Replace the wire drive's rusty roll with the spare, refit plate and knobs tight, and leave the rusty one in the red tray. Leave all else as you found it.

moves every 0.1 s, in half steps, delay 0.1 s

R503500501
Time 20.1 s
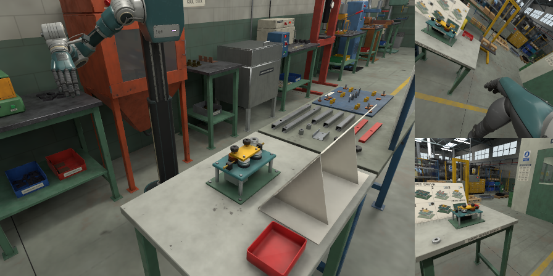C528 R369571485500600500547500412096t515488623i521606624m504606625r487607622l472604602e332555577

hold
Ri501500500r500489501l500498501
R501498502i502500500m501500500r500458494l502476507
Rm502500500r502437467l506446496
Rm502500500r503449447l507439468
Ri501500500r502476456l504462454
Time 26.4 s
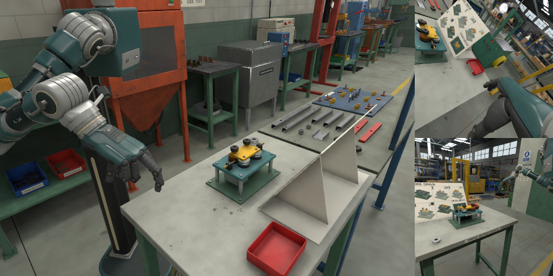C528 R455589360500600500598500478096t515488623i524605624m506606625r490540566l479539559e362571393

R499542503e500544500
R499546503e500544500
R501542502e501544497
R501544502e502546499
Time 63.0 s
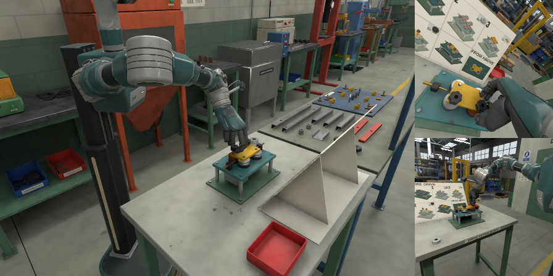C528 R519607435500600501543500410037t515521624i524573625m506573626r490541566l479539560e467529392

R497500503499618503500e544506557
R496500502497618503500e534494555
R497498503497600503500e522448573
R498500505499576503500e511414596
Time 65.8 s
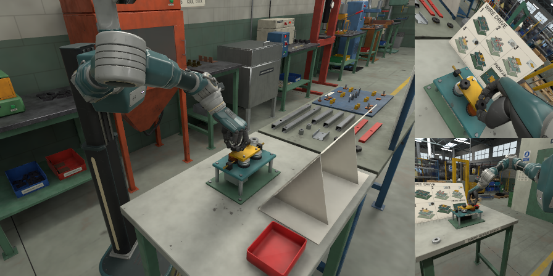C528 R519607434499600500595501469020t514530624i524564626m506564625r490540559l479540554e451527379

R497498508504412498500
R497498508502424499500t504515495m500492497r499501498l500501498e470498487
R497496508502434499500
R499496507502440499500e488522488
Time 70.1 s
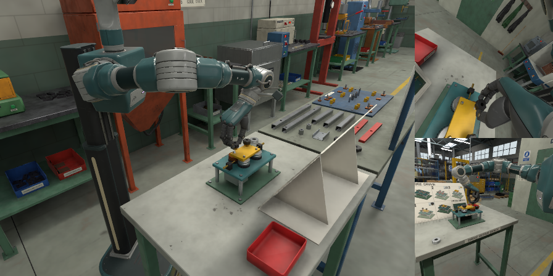C528 R519603435500600500416500445020t515529624i524564626m506563625r490543556l478542551e478537402

R492482411500594500500e461506443
R492490396500606500500e453512436
R491498388498610501500e445520433
R491498390498612501500e442518436
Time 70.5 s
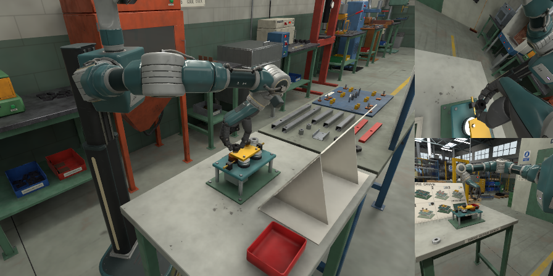C528 R518599418500600500400500502020t515529624i524564626m506563625r490543556l478542551e470538391

R490502392498612501500e437520439
R491510394500612500500e431522441
R491536403500610500500e429530445
R491560418498610501500e428532449
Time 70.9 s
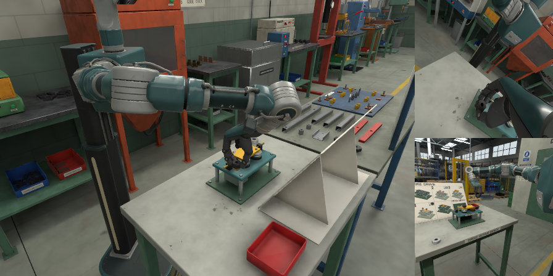C528 R517600395500600500432500573020t515529624i524564626m506563625r490543556l478542551e457542378

R494588448498612501500e423538452
R496602476498612501500e418540456
R496610495498612501500e415536462
R497604503497608499500e420538468
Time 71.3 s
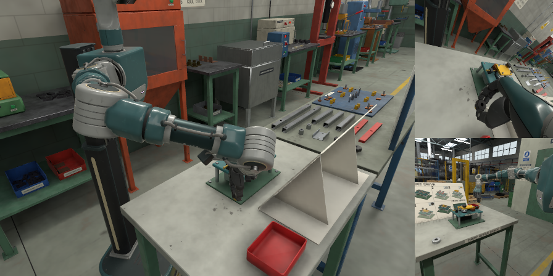C528 R516616382499600500505500600020t515529624i524564626m506563625r490543556l478542551e441549368

R497586508499588498500e437532478
R497562508499564498500
R499532507499534498500
R501512506
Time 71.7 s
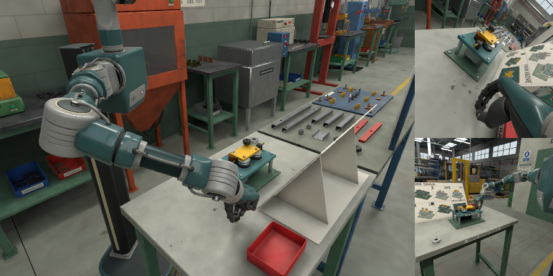C528 R516634382499600501563500577020t515529624i524564626m506563625r490543556l478542551e428554363

hold
hold
hold
R497498503
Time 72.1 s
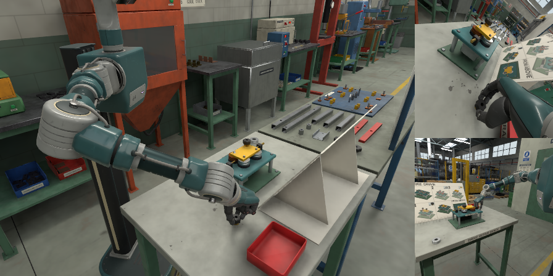C528 R516636382500600500567500574020t515529624i524564626m506563625r490543556l478542551e427555363

R497500503
R497504503
R499506503
R499504503
R499504503
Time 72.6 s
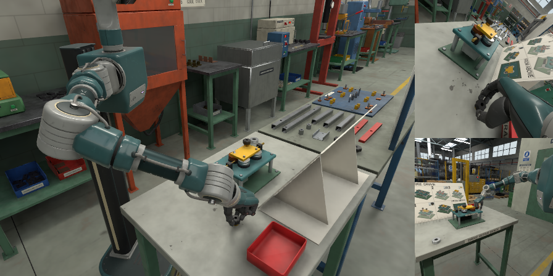C528 R516637382500600500567500574020t515529624i524564626m506563625r490543556l478542551e427555363

R497504503
R499506503
R499498503
hold
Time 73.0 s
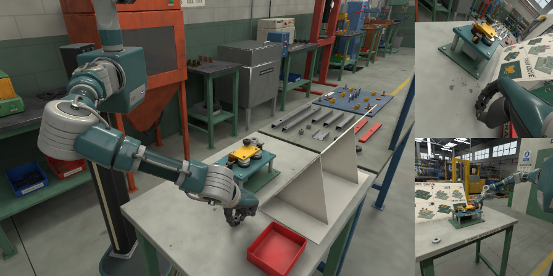C528 R516638382500600500567500574020t515529624i524564626m506563625r490543556l478542551e427556363

hold
hold
hold
hold
R496498502500502500500t501510497i499494498m500496498
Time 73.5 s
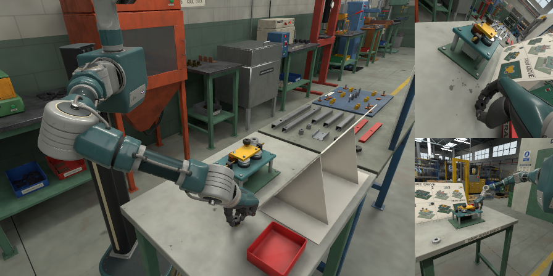C528 R516638382500600500567500574020t515529624i524564626m506563625r490543556l478542551e427556363

Rt500502500i500499500m500499500
Rt500499500i500501500m500501500
R499498503499502498500t500499500i500502500m500502500
Rt500498500i500502500m500502500
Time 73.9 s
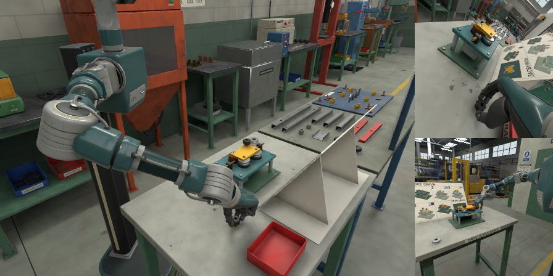C528 R516638382500600501568500573023t515527624i525565626m506564625r490543556l478542551e427556363

R499498503500502500500t500498500i500503500m500503500
Rt500493500i499508500m500507500r500499502l500499501
R497494503498502501500t500488500i499512499m500512500r500499504l500499503
R497482503t500490500m500511500r500497505l500499503
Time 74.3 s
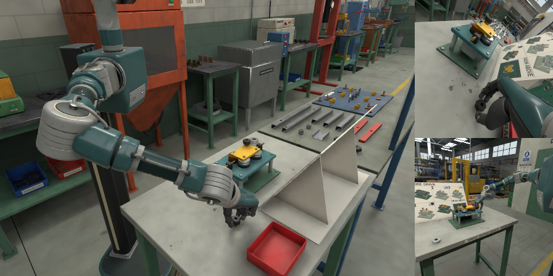C528 R516638382500600500569500573033t515523624i524571626m506570625r490542557l478541552e427556363

R497466503500502500500r500499506l501499505
R499448503500512500500i500502500
R499438503500524500500r500500504l500500503
R500432504500542500500l500500502
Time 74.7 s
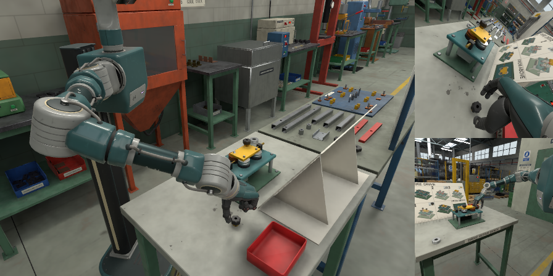C528 R516630382500600500573500568049t515515624i524579625m506579625r490540563l479540557e424553363

R497434503500558500500r500500502l500499502e458472495
R498436505500566500500l500500501e459470497
R501440511501566502500l500500501e471484498
R501444517501566502500e479500498
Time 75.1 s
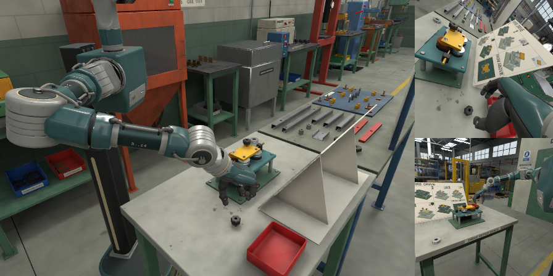C528 R516617382500600500594500534050t515514624i524579625m506579625r490540566l478539559e416548362

R503446516498566501500e486510498
R505450526498570501500e509504500
R507454541498574501500e535494504
R511460554500578500500e560476510
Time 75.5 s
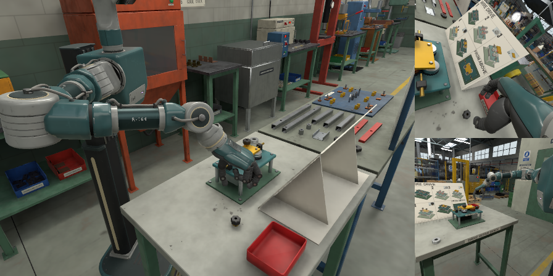C528 R516606386500600500599500487050t515514624i524579625m506579625r490540566l478540559e413548361

R515472568500586500500e590468518
R518482578499594503500e627462537
R520490588499600503500e648462556
R522494591499606503500e659468579
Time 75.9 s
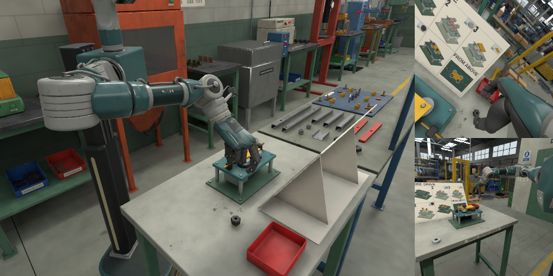C528 R520601400500600500573500432050t515514624i524579625m506579625r490540566l478540559e431542365

R521496594498608501500e653478595
R520498596499608503500e639468612
R517498595500608504500e621446632
R519496595499610503500e601434645
